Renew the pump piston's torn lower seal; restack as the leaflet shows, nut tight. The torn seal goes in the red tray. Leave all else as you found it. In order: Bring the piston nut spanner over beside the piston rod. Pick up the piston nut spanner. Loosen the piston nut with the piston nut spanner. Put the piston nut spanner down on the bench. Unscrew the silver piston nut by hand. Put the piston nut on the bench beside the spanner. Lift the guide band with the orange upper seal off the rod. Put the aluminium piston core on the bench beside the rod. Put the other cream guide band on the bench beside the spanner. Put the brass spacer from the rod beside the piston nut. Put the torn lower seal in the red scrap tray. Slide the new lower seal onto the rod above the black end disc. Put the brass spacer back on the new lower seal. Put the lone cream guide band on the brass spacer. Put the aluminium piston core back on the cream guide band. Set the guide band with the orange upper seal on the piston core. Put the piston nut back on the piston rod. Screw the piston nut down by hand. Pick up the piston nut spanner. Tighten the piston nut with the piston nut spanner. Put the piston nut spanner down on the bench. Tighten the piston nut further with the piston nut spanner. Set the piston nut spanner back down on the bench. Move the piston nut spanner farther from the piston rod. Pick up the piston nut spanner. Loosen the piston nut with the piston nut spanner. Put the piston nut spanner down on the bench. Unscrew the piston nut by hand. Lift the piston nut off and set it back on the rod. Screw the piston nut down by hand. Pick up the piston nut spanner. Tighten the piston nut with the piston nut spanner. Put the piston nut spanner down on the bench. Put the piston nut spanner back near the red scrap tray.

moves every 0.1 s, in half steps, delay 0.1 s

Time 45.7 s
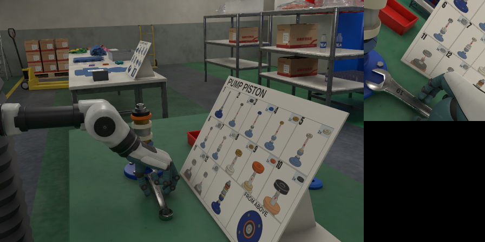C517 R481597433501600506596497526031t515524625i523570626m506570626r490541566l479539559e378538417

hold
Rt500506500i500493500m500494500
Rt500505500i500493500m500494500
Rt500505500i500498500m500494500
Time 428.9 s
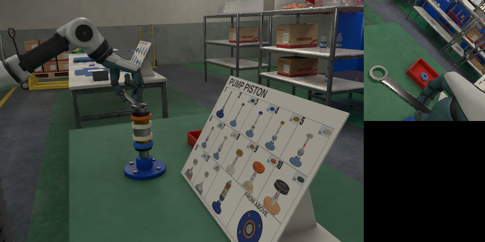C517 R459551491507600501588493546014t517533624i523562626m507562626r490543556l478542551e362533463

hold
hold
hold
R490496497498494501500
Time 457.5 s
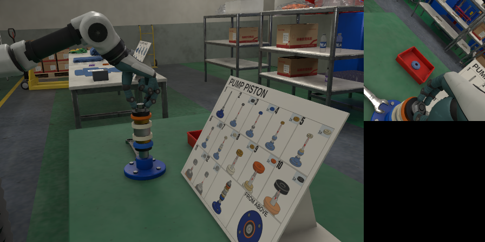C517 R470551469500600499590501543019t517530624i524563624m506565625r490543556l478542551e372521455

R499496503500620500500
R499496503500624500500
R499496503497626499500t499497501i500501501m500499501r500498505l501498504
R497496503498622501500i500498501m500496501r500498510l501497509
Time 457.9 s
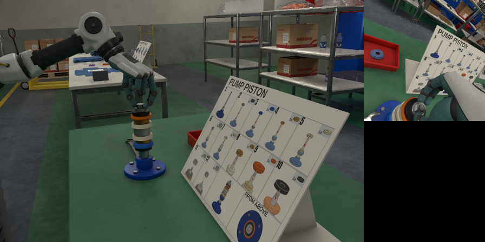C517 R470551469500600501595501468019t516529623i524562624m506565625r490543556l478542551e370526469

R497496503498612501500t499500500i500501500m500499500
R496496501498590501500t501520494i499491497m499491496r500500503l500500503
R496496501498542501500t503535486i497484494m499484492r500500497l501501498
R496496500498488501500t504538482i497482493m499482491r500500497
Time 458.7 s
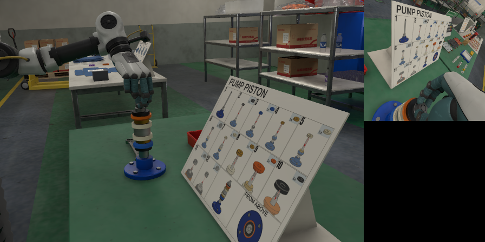C517 R470551470500600500571500430009t518535623i523558624m505560624r490541561l479539556e374522479

R497496499500374500500t498516494i499494498m500493497l500501498
R497496499500374500500t497513496i499496499m500495498r500501497l500501498
R499498498500382500500t496510497i499497499m500496499l500501498
R499498498502388499500t495508498i500498499m500497499r500501498l500501498
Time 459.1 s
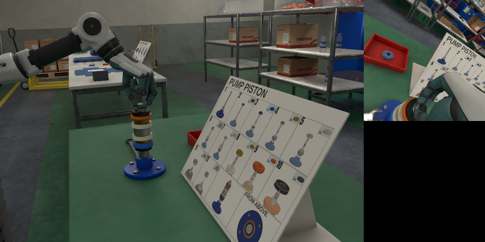C517 R470551470499600500600501504010t518534623i523558624m506560624r490541558l478540553e370525461

R499498498502396499500t495508498m500498499
R499498498502404499500r500501499l500501499
R501498497500412500500t497507498
R502496499502448499500t499503499i500499500m500499500
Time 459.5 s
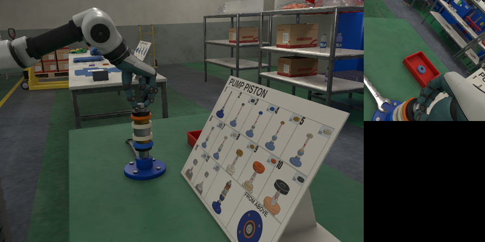C517 R470551469500600500574501567012t517533624i523559624m506561624r490542556l478542551e376516454

R501496502502492499500t500499500i500501500m500501500l500499501
R500498500499540498500t499497500i500503500m500503500r500499500
R498496501499572498500t499496500i500503500m500504500
R496496501499592498500
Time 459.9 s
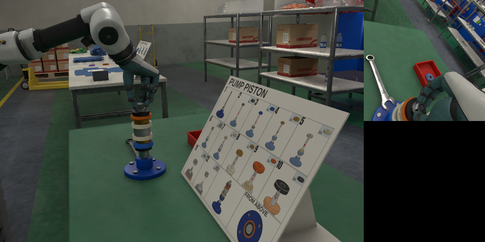C517 R471551469500600499570501572017t518530624i524562625m506563624r490542556l478541552e375516454

R495494504502602499500t500499500
R497496503502608499500i499500500
R498496505500616500500t499500500i500501500r500500502l501500501
R497496503498620501500t499499500i500502500m500501500r500499504
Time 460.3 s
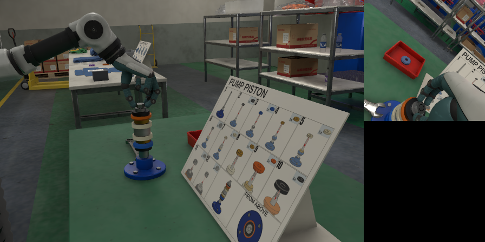C517 R470551469500600501598500520021t517528624i524563625m506565625r490542556l478541552e370524457

R497496503498626501500l500500502
R499496503497624499500t498504501i500498501m500496501r500499508l501498507
R499496503497616499500m500496501
R497496503498608501500t499505500i500496500m500496500
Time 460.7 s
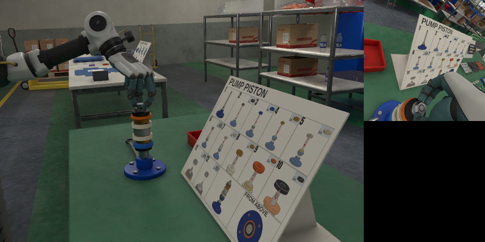C517 R470551469500600501582501442021t516528624i524564625m506565625r490540562l478540555e372524475

R496496501498576501500t501504498i500500499m500500499r500500501
R496496501498528501500t502504499i500499500m500498499
R497498499501470502500
R497496497501424502500t501507498i500498499m500497499
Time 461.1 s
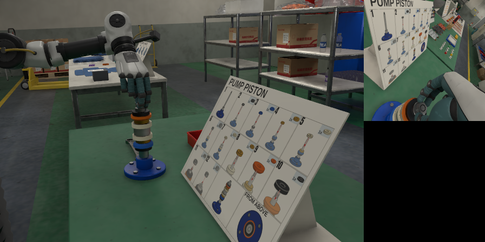C517 R471551469500600500545500411016t515531624i524562625m506562625r490540566l479539559e378517484

R495496498500394500500t501514496i499495498m500495498r500500497l500500498
R496496500500380500500t500520493i499494497m500494497l501500497
R497496499500376500500t499518494i499495498r500500497
R499496498500374500500m500494497r500500497l501501497
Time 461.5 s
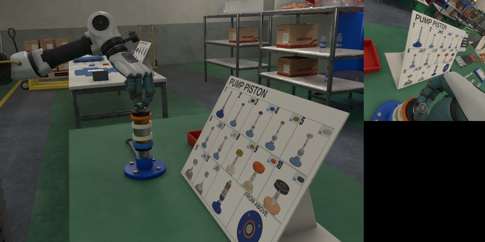C517 R470551470499600500592501460012t517533624i523559624m506561624r490540563l479539557e370526469

R499496498500378500500t498518494i499495499m500493498r500500497
R499496498502384499500r500500497l500500498
R499496498502392499500r500500497l500500498
R500496500502400499500t497516494m500494497l500500498
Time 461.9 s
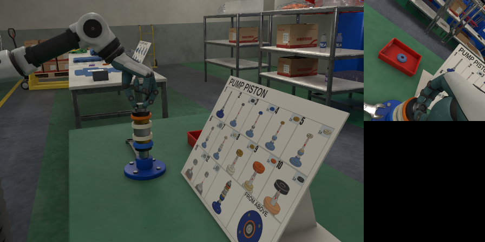C517 R470551469500600499593501537012t517533624i523559624m506560625r490540560l479539554e372521455

R502496499502404499500t497514496i499496499m500495498r500501498l500501498
R502496499502418499500t496512496i500497499m500496498
R500496500502448499500t496511496i500498499r499501499l500501499
R501496502t496510497r499501499l500501499
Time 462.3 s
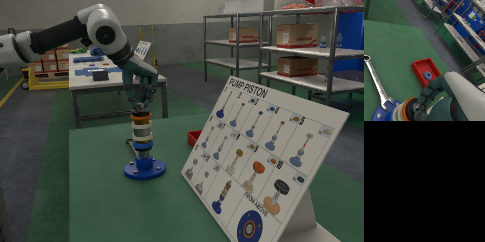C517 R470551469500600500561500579013t517532624i523560625m507561625r491541558l479540552e379512455

hold
Rt497512496r500501499
hold
R501496502500506500500t499505499i500499500m500498500
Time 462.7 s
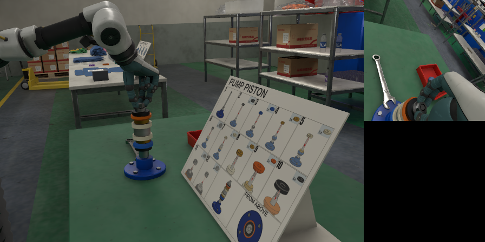C517 R470551469500600500553500585013t516532624i524560624m507561624r490542557l478541551e381509456

R501494502500516500500t500499500i500501500m500501500r500499500
R501496502500542500500t500497500i500503500m500503500
R499496503500570500500t500496500i500504500m500504500
R497496503500590500500t499498500m500503500
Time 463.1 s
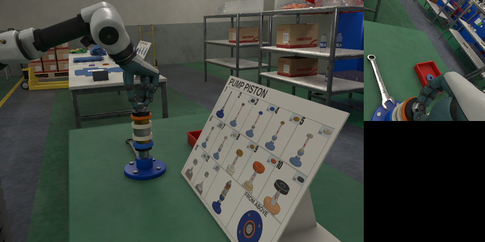C517 R470551469500600499563501578017t517530624i524562624m507562625r490541556l478541551e379512455

R495494504499600498500
R497496503499606498500t499499500m500501500r500500504l500499504
R497498503500614500500i500501501r500499504l500499503
R497498503500620500500i500502501r500499507l500498505
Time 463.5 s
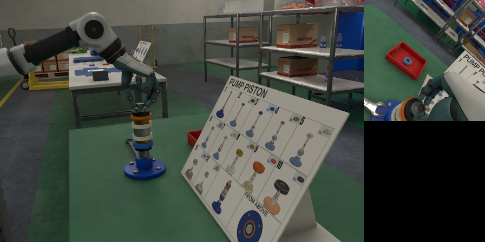C517 R470551469500600500599500515022t516528624i524564625m507566625r490541559l478541553e370525461

R499496503500624500500m500501500l500500503
R499496503500626500500t499504500i500496500m500497500r500500505l501499505
R498496501498620501500t499505500i500495500m500496501
R496496501498612501500
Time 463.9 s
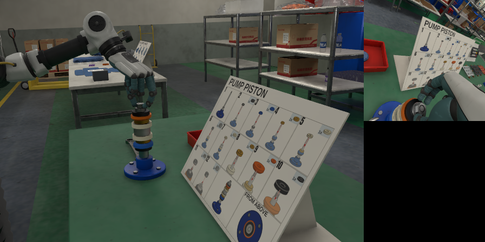C517 R471551469500600501584501446022t515528624i524565626m507566625r490540565l478540558e372525474

R496496501498584501500t501503499i499499499m499500499
R496496501498536501500t502510497i499497499m499498498r500501498l500501498
R496496500499482503500t503516495i499494498m499495497r500500497l501500497
R497496497499432503500t503520493i499492497m500492497r500500497l501500497
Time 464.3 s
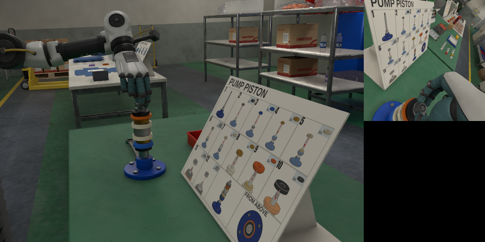C517 R471551469501600500543500410015t515531624i523561625m506563624r490540566l479539559e379515485

R497496497500400500500t502523491i498491496m500491496r500500497l501500497
R497496497500382500500i498491497m500491496r500500497
R497496497500376500500r500500497l500500498
R499496496500372500500t500521492m500492497r500500497l500500498
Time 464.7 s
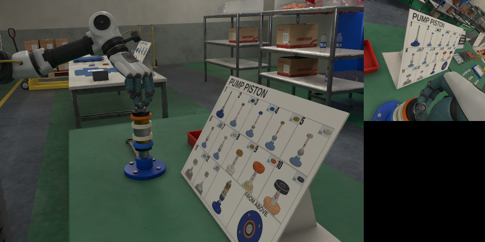C517 R470551470500600500590500456011t517534623i523559624m506561624r490540561l479539555e371526470

R499496498500374500500t499519493i499492497m500493497l500500498
R499496498500382500500t499518494i499493498m500494498r500501497l500501498
R499496498502390499500t498516494i499494498m500495498
R501496497502398499500t498515495i499495498l500501499
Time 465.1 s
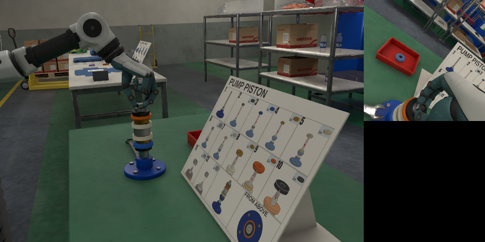C517 R470551469499600499597501525011t517533624i523559624m506561624r491540558l479540553e370523458

R501496497502402499500t498513496i499496499m499496499r499501499l500501499
R502496499502414499500t498510497i500497499m499497499
R502496499502452499500t499503499i500499500m500499500r501500500
R501496502501496497500t500499500i500501500m501501500r501499501l500499501
